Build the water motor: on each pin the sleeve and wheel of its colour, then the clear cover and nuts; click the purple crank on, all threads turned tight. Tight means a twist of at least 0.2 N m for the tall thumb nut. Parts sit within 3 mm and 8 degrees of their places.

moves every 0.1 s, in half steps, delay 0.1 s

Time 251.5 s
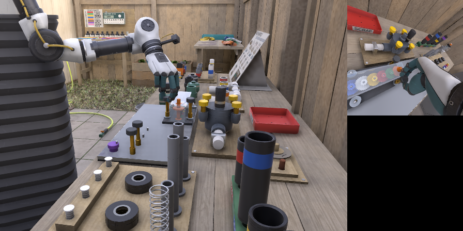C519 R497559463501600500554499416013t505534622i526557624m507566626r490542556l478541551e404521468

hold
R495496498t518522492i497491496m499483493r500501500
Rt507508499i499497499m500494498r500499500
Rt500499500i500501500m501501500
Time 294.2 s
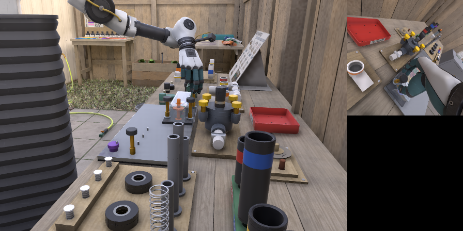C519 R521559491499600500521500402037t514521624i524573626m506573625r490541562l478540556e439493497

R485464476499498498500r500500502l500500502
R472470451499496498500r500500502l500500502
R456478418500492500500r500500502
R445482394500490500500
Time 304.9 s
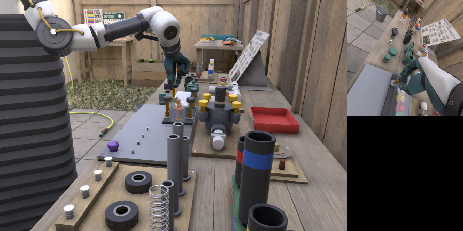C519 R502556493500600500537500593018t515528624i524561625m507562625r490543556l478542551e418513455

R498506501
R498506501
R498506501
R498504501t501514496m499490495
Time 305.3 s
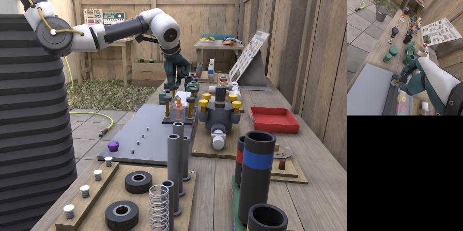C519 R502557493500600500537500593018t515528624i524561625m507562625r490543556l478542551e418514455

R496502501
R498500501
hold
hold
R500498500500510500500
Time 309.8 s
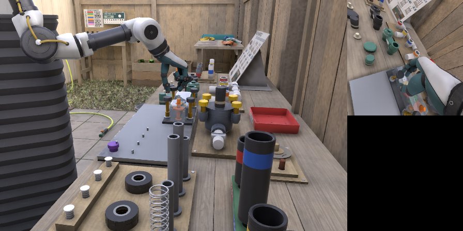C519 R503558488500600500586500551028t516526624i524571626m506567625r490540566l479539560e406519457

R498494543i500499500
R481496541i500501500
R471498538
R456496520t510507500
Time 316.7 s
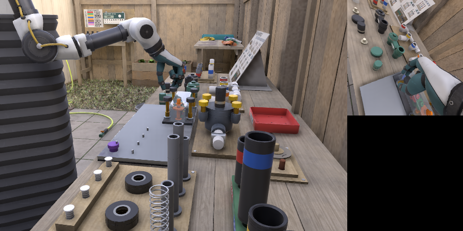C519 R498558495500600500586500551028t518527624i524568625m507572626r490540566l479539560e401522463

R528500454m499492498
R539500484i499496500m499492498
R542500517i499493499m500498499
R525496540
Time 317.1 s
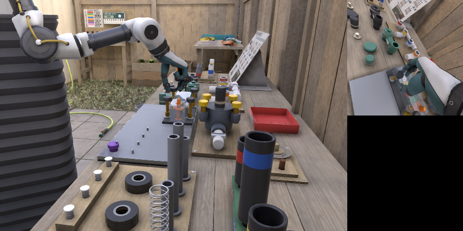C519 R503558488500600500586500551028t515526624i524571626m506568625r490540566l479539560e406519457

R498496543m500501500
R480496539t501501500i500501500
R471496538t506503500
R456496520t511507500
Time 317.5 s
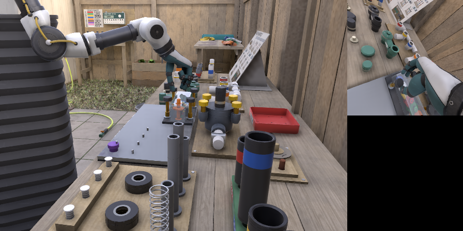C519 R506558494500600499586500551033t506519624i524568625m506568625r490540566l479539560e408519465

R448496497t513511499
R466498470t505507499
R497498456t499501500
R519500451t497499500
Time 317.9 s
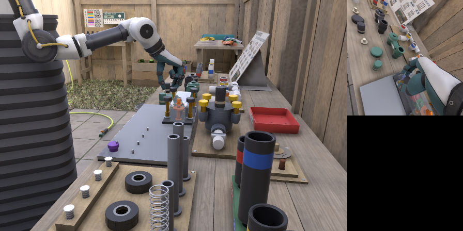C519 R498558495500600500586500551028t518527624i524569625m506572626r490540566l479539560e401522463

R528502454m499492498
R537500485t499499500i499496500m500492498
R542498517i498492500m500498500
R525496540i499496500m500501501
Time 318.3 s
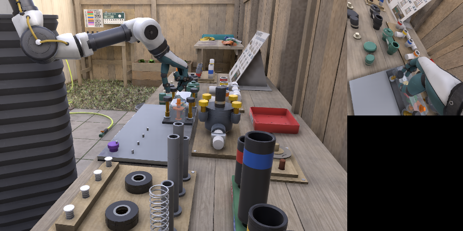C519 R503559488500600500586500551028t515526624i524571626m506567625r490540566l479539560e406519457

R500496542i500499500
R481498541m500501500
R471496538i500501500
R456498520t512507501
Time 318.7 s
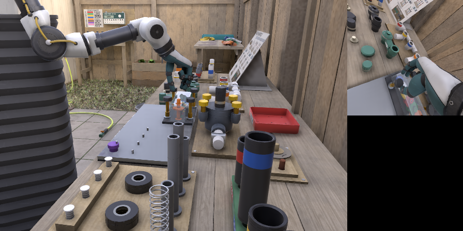C519 R506558494500600499586500551033t506519624i524567626m506568626r490540566l479539560e408519465

R448498497t513511500
R468498471t505507500
R497498456t499501500
R519498451t497499500
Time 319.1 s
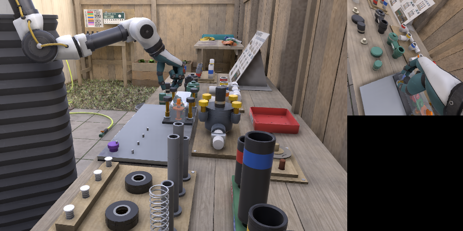C519 R498558495500600500586500551028t518527624i523568626m506572626r490540566l479539560e401521463

R524500455t497498500m499492498
R518500490m500492498
R509500525i498492499m500497500
R500496536i499493498m500501500
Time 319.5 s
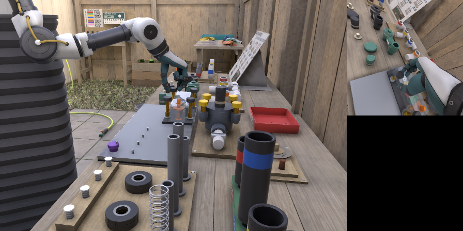C519 R502558489500600500586500551029t515526625i524573626m506567625r490540566l479539560e405520457

hold
Ri501500500
Ri501502501
Ri500502501
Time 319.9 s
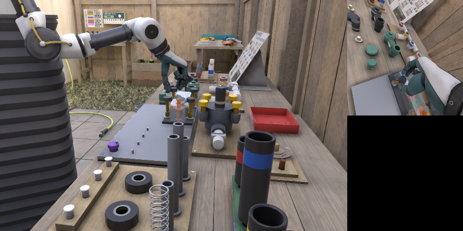C519 R502558493500600500586500551027t515525625i523566625m506568625r490540566l479539560e405520462

hold
Rt500498500i500502500m500502500
R498498501500498500500i500502500
R496500501500492500500
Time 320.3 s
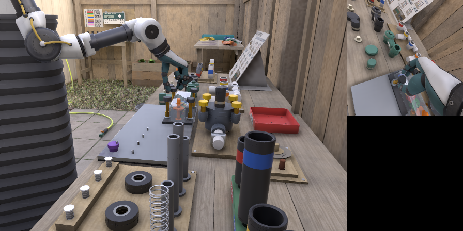C519 R502558493500600500586500551030t515524625i524569626m506569625r490540566l479539560e405520462

R496500501500466500500
R496500501500440500500
R500496500499436498500
R500496500500448500500t500506500i500494500m500496500
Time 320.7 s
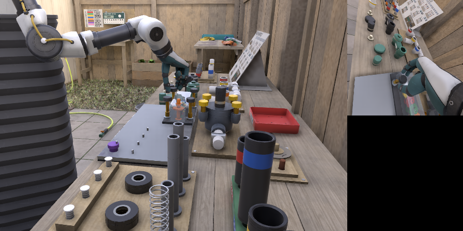C519 R502559493500600500570500572032t515523625i524570626m506570625r490540566l479539560e409519459

R499496503500470500500
Rt500506500i500494500m500496501
Rt500501500i500494500m500496501
R498496501i500496500m500495500
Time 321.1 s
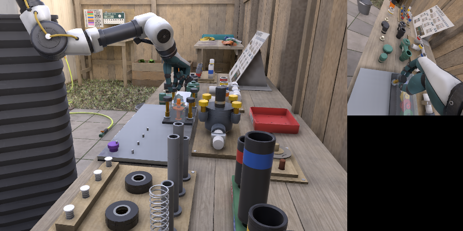C519 R502559493500600500555500583022t514528625i524564626m506566626r490540566l479539560e413516456

Ri500499499m500494499
Rm500494499
Rt501509498i499493499m500497499r500500499
Rt502520494i498488497m500493496r500500497l500501498
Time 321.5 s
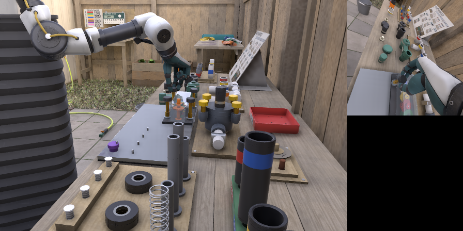C519 R502559493500600500555500583021t514527625i524563625m506562626r490540566l479539560e413516456

Rt503525492i498486496m499490495l500500497
R498496501500504500500r500500497l501500497
R496496501500532500500t503524492i498486495m499489495r500500497l501500497
R496496499500564500500r500500497
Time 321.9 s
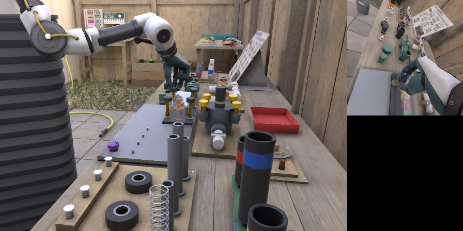C519 R502559493500600500557500582018t514529624i525562626m506561625r491540563l479539556e413516456

R494496502499584498500t503524492i497485495r500500497l500500498
R494496502499590498500t506527490i496485494m500488494r499500497l500500498
R494496502499590498500t508529489i496483494m500486494l500500498
R496496501500590500500t510530488m500484493r500501498l500501498
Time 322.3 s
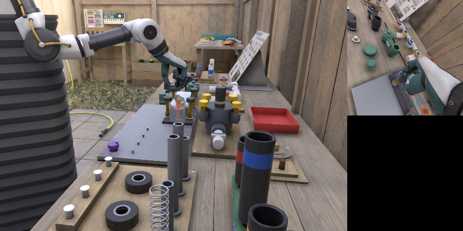C519 R502559493500600500592500540016t509531624i525561626m506562625r490539559l479539553e404521463

R497496503498590501500t512530488
R497496503498586501500m498483492r500501499l500501499
R497496503498558501500t515530488i495485494r499501499l500501499
Rt518530488
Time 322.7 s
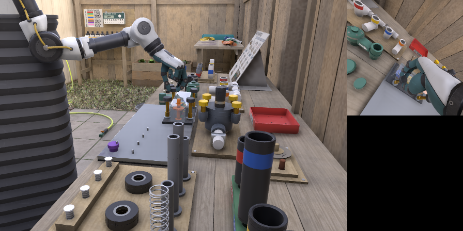C519 R502559493500600501599500485014t505532623i526558625m506563626r490540557l479540552e400522477

hold
Rt521530488r500502499l500501499
hold
R498496501498500501500t512516496i497492497m500491496r500501500
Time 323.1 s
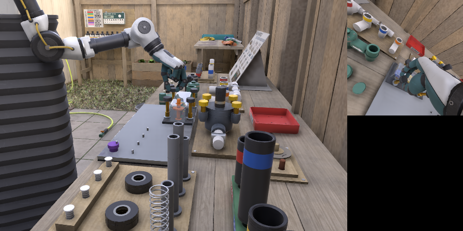C519 R502559493500600500598500479013t505532623i525558625m505563625r490542556l478542551e400522480

R499496498498498501500t499500500i500499500m501500500r500499501l500499501
R501496497500482500500t500498500i500502500m500502500
R501496497500452500500t500496500i500504500m500504500r500499500
R499496498500436500500t504492500i501512500m500509500r500499502l501500501
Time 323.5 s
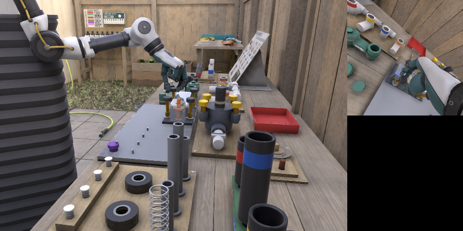C519 R502559493500600500599500487018t504529623i526560626m505564626r490541557l478541552e400522479

R497496499500440500500t508492501i500512500m500506500l501499504
R498496501500458500500t510502501i498494500m501495500r500499509l501498508
Rt507502501i497493500m501494500
R497496503500494500500i498492499m501494499
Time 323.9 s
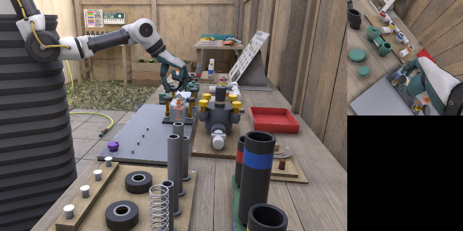C519 R502559492500600500597500522026t513524624i525565626m506567626r490540563l479539558e402522470

R497496503m500494499
Rm500495500
Rt500502500i500499500m500501500
Rt501513497i499494498m500496498r500500499l500500499
Rt502524492i498488496m499490495r500500497l500500497
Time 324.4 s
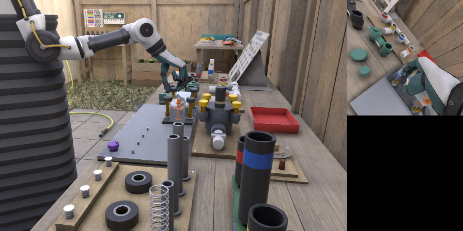C519 R502559493500600500597500523022t515526625i524562626m506563625r490540566l479539560e402522469

Rt502526491i498486495m499488495l501500497
Rt502520494i498488496m500491496r500500497l501501497
R499496503500516500500t502519494m500491496r500500497l501501497
R499496503500544500500r500500497
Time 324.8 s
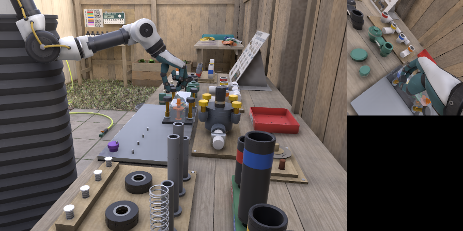C519 R502559493500600500597500523018t515529624i524561625m506562625r490540562l479540556e402522469

R497496503500566500500i498489496r500500497l500500498
R497496503500576500500t505521493i498489496r500501497l500500498
R496496501498578501500t507524492i497488496m499488495l500500498
R498496501498578501500t510526490i497487495m499485493r500501498l500501498
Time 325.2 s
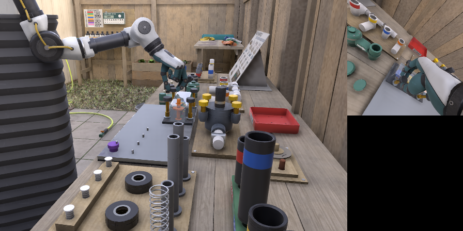C519 R502559493500600501598500480017t509530623i524560625m506564625r490540559l479540553e400522478

R498496501498578501500t513527490i497487495m499483493
R498496501499580498500t515526490r500501499
R498494501499564498500t518526490m499483492r499501499l500501499
R496494501498536501500
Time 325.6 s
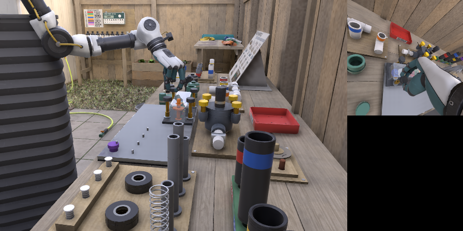C519 R502559493501600500576500434014t504532622i525558624m506564625r490541557l479541552e405519488

Rt522526490r500501499
hold
Rt524527490i496488495r500501499
Rt518520493i497491496m500486494
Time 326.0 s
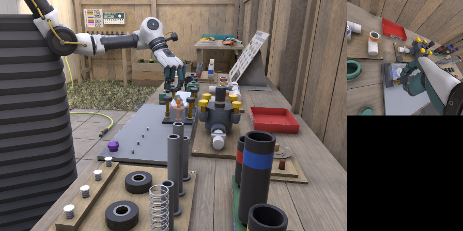C519 R503559493500600499569499428014t504532622i525557624m506564625r490542556l478542551e407517491

Rt507507499i499497499m500495498
Rt500499500i500501500m500501500r500499500
Rt500497500i500503500m499503500
Rt500495500i500504500m499504500
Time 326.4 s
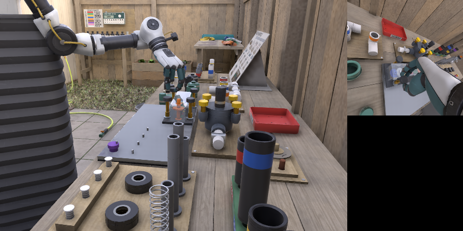C519 R502559494500600499569499428017t503530622i525560625m506566626r490542556l478542551e407517491

Rt506488501i501514500m500511499r500499502l500499504
Rt508490502i500515500m501508500r500499506l500499503
Rt508494501i498511500m501504500r500499505l501498505
Rt505499501i498502500m500499500l500500503
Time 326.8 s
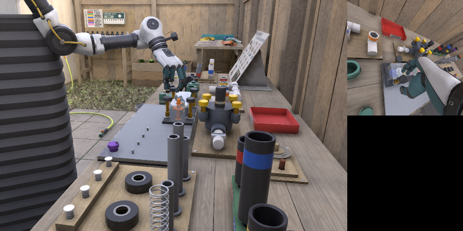C519 R502559493500600499569500427040t510519624i525574625m506575625r490541560l478541554e407517491

Rt503500501m500499500r500501504l500500503
Rt502500500l500500502
R498496501r500500502
R498492501r500500502l500500501
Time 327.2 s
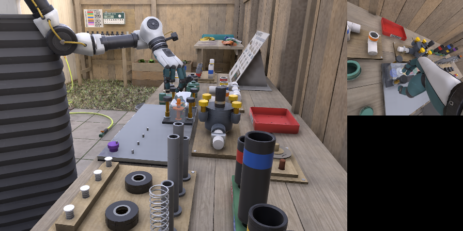C519 R502559493500600500569500427040t514519624i524574625m506574625r490541564l478540558e407517491

R497480499t501500500r500499501l500500501
R495468493500502500500r500499501
R486468473502504499500
R475478447500508500500l501499501
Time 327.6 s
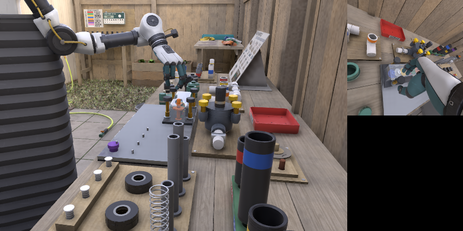C519 R502555492500600500568500427040t515519624i524574625m506574625r490540566l478540559e408517491

R462486416500512500500
R454488393500516500500
R450492382500518500500
R448496378500520500500
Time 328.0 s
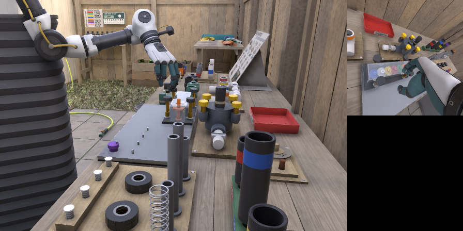C519 R495553475500600500562500421040t515519624i524574625m506574625r490540566l479539560e403521480

R446500379498520501500
R446504379498518501500
R447512381498518501500
R449516380500518500500
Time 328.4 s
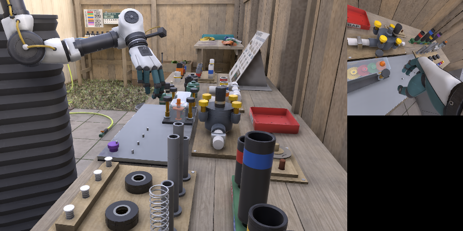C519 R484554451500600500551500414040t515519624i524574625m506574625r490540566l479539560e396522457

R447522381500518500500
R448524383500518500500
R448526385498518501500
R452524390498518501500
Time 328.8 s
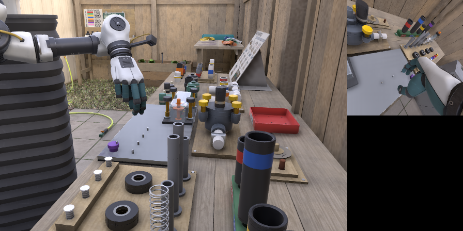C519 R474559428500600500540500408040t515519624i524574625m506574625r490540566l479539560e387514429

R458524407500514500500
R465522425500512500500
R476524451
R487524471498504501500
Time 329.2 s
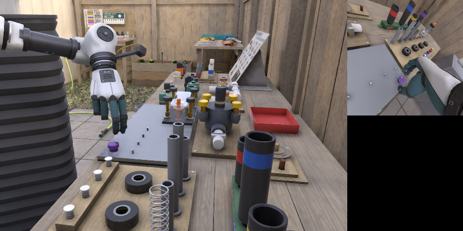C519 R466564410501600500532500405040t515519624i524574625m506574625r490540566l479539560e383498409

R494516489
hold
R501498502
hold
hold
